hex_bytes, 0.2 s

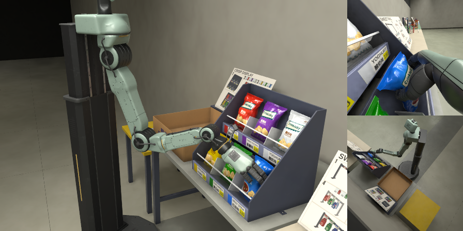R 341 674 1149, 62 78 13, 29 -7 -95, 71, tips 19 11 149, 31 101 150, 9 102 150, -13 49 78. Base. Camera 1562, 0 33 94, 100 1 0

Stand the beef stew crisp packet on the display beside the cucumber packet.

7FB8017EE8008008005D68057CE80080183A7FE80182D802800800800800800800
